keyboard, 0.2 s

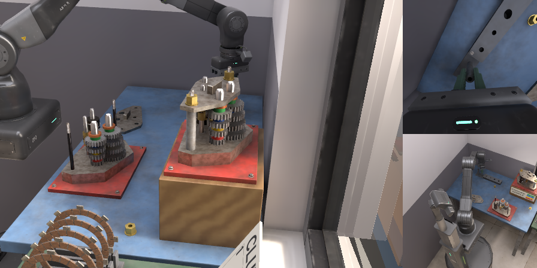R 99 485 1292, 0 100 0, -85 0 -53, 17. Base. Camera 566, 1 44 90, 100 -3 0

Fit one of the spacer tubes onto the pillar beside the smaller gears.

> a1 r32 s1 x17
